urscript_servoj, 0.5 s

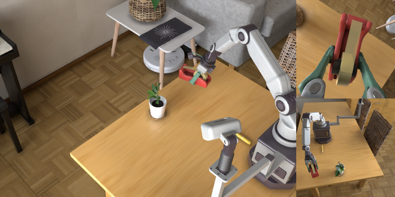R joints 15 59 87 36 19 118, 536 -98 95, 35 11 -93, 27 -96 -1, 57. Camera -280 1034 1375, 49 -49 -72, -70 -72 1
servoj([0.2577, 1.0256, 1.5180, 0.6206, 0.3373, 2.0513])
rq_move(109)

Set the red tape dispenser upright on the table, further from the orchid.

servoj([0.3884, 1.0872, 1.5657, 0.8094, 0.2076, 1.9584])
rq_move(145)
